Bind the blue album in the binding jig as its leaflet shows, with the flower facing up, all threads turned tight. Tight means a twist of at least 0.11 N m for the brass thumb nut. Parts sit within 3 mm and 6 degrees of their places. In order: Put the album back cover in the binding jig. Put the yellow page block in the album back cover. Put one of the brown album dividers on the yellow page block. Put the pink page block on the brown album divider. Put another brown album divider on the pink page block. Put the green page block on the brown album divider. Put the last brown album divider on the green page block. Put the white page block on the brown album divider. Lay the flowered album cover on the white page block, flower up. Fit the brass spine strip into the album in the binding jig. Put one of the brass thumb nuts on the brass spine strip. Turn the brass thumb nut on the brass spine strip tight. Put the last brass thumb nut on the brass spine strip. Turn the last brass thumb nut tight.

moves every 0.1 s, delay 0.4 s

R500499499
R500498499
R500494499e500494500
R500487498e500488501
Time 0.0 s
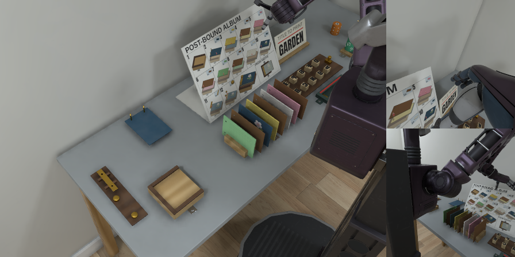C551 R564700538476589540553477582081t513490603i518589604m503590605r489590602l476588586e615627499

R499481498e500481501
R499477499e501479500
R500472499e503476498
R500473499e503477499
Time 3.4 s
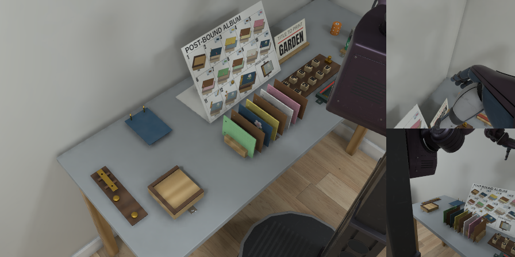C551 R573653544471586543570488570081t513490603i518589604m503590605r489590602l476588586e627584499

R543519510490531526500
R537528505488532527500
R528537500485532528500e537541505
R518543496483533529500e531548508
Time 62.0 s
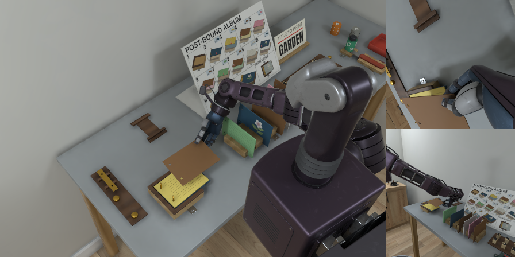C551 R500754439456514411489597521000t513534603i517543605m504542604r490541603l477541592e565697427

hold
hold
hold
hold
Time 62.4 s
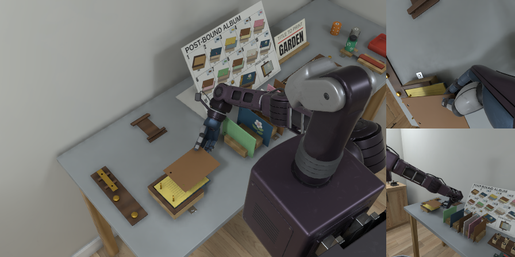C551 R500756437459512410491598518000t513534603i517543605m504542604r490541603l477541592e560697426

R500499498
hold
hold
R500499498
hold
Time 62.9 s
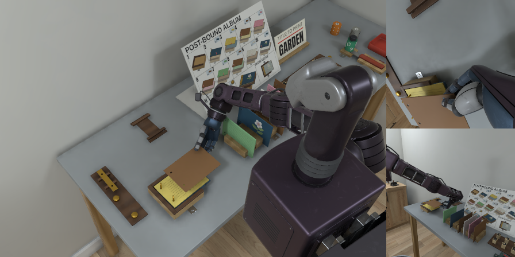C551 R500756437459512410491598518000t513534603i517543605m504542604r490541603l477541592e560697426

hold
R493495495502500496500
R487491491503500493500t501523488i498480489m500495497r500498499e504490508
R484493487503500494500e501490507
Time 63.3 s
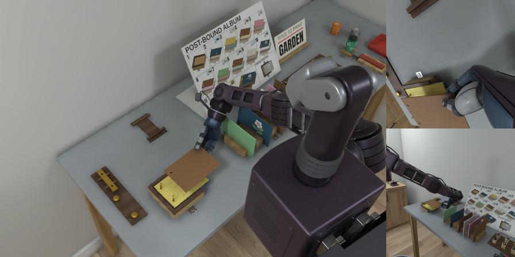C551 R500756436459512410491598518000t513534603i517543605m504542604r490541603l477541592e561697426

R486497486501501496500e498496502
R488501488
R491504490
R495506493
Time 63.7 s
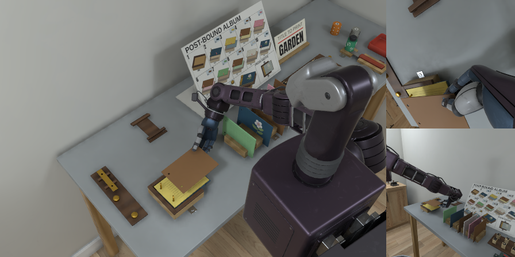C551 R496754434460518410498598521000t513533603i518542605m504542603r489541603l477541592e562694428

R498506496
R499505497
R499503496
R499502496
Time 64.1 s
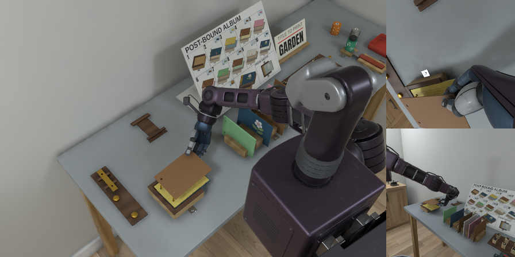C551 R492755430460518410499598520000t513533603i518542605m504542603r489541603l477541592e560695427

R499502496
R498502496501500499500
R497503496502500498500
R497505498504500497500
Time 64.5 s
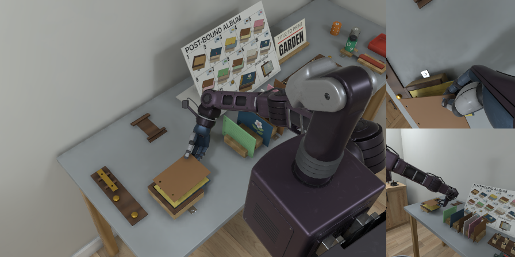C551 R492757429460518410499598520000t513533603i518542605m504542603r489541603l477541592e559696426

R498507499505500496500
R499505498503500496500
hold
hold
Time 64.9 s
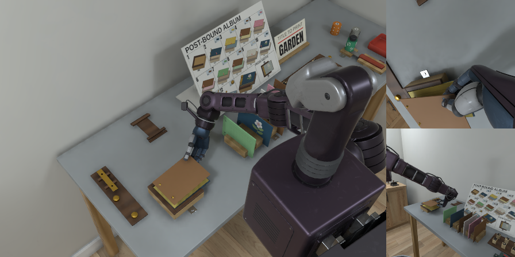C551 R491758428460521411501597522000t513533603i518542605m504542603r489541603l477541592e558696426

R499499499501500500500
Rt502523489r501496498
hold
R500500498500500500500t501518493i498486493m500496498r501497499
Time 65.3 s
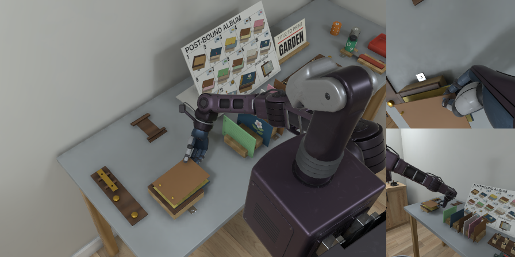C551 R491760428461525412505597526000t512533603i518542605m504542603r489542603l477541592e558696426

R500499498t500506498i499495498m500499499r500499500
Rt500499500i500501500m500501500r500501500l500501500
R501499500t500497500i500503500m500503500r500503500l500504500
R504501503t500495500i500505500m500505500r500503499l501504500
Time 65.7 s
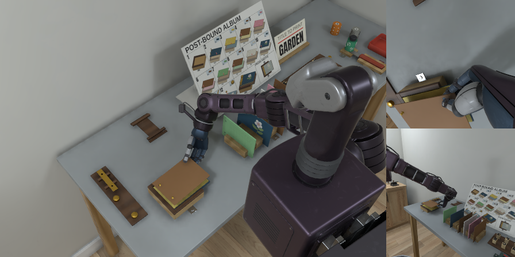C551 R491760428461526412505596526000t512533603i518542605m504542603r489542603l477541592e558696426

R509504507500500501500t500494500i500510500m500508501r500511499l500513500
R514505510500500502500t500496500i500508500l499511500
R518503513500500504500r500507500l500509500
R519499515501501506500t500500501
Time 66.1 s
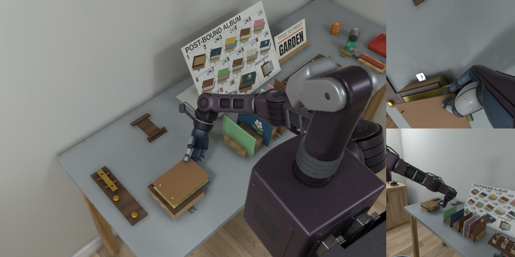C551 R491760429461526412505596526001t512530604i518544605m503545604r489544603l477543592e558696426

R514493512505503509500
R507487506509505511500
R504482503512506512500e547491510
R503480503514507512500
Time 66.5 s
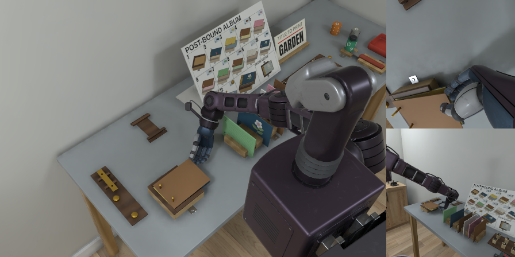C551 R498762434460524412501597526014t512526604i518553605m503552605r489553602l477554592e562697426

R504479503514508512500
R505480503514508512500
R506480503514508512500
R507481503514508512500
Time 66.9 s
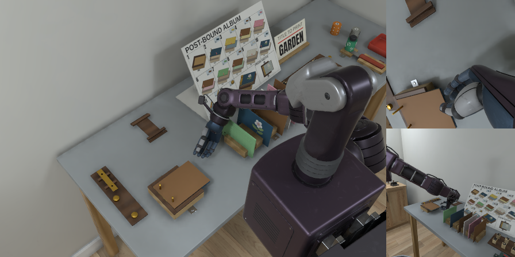C551 R501756437450529418488591540014t512526605i518553605m503552605r489554602l477555592e580694430

R509482503514508512500
R511482503514509512500
R513483503514509511500
R516483503514509510500
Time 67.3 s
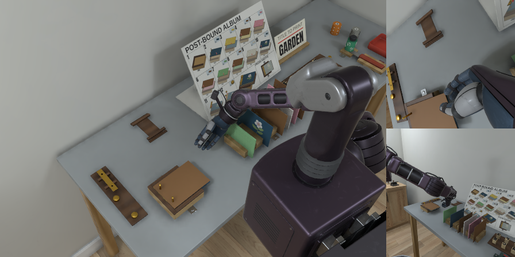C551 R502748439436535432480578559014t512526605i518553605m503552605r489554602l477555592e596690430

R518484503514509510500
R519485503514510510500
R523486504515511510500
R527487506515512509500
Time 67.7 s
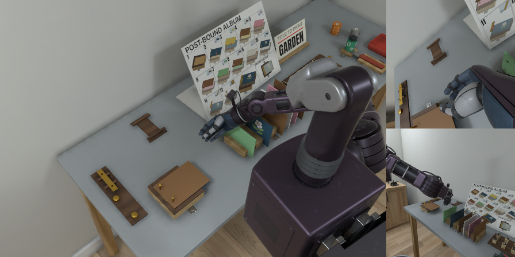C551 R507741442422536448477560577014t512526605i518553605m503552605r489554602l477555592e608688427

R532489507514512508500
R535491508514513507500
R540493509513515506500
R543495509512515505500
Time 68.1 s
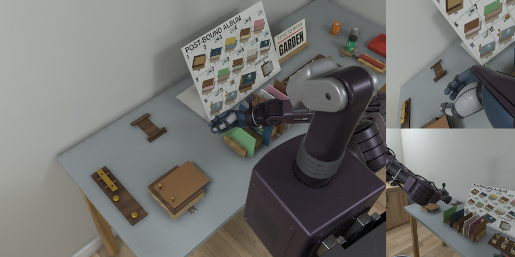C551 R516735444411533468482540590014t512526605i518553605m503552605r489554602l477555592e621694415

R541498508509513503500
R537501508507512501500
R540504509506513501500
R546506510506514500500
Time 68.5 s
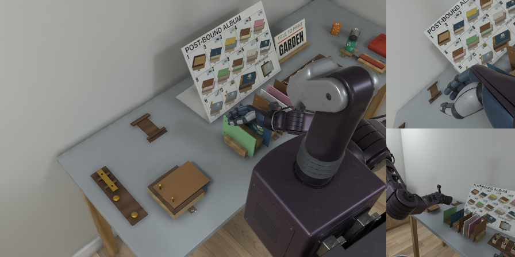C551 R531730448405529491497521598014t512526605i518553605m503552605r489554602l477555592e632701396

R551508510505515499500
R554510512503516498500
R555512513502517497500
R554514514501518496500
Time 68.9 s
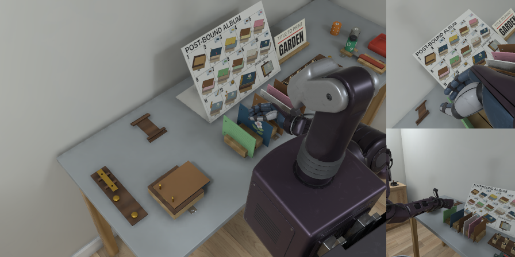C551 R548730452404527510513510599014t512526605i518553605m503552605r489554602l477555592e637705380

R552517515499518495500
R551520517498519494500e495507487
R545521519498520494500
R537521521498520494500
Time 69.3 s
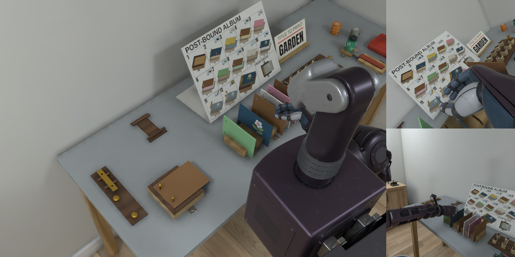C551 R570733457409529531534505594014t512526605i518553605m503552605r489554602l477555592e638707367

R524519519498517495500
R513516517498515496500
R503512516499513497500
R497509514500510498500
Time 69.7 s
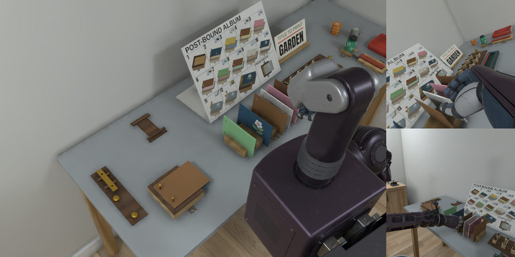C551 R590741465423536552557503582014t512526605i518553605m503552605r489554602l477555592e634711363

R495506508500506499500
R497503503
hold
hold
